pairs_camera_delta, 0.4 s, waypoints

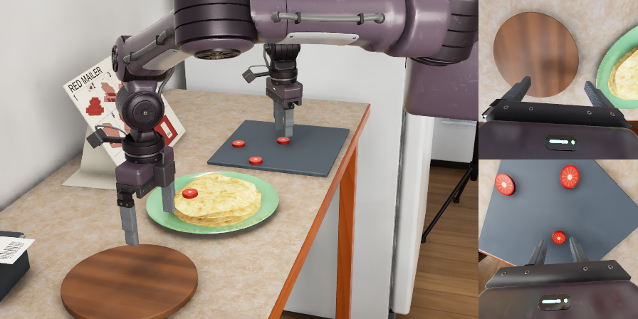R 110 -78 1638, 3 91 41, -35 -37 86, 46. L -150 105 1125, 3 91 40, 41 -38 83, 110. Base. Camera 644, -3 -91 -41

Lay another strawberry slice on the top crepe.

R: position x=+1 y=+23 z=+10 grip=-17 | L: position x=+0 y=+0 z=+0 rotation rx=+0.1 ry=+0.0 rz=+0.1 | base forward=+0 left=+0 turn_left=+0.0
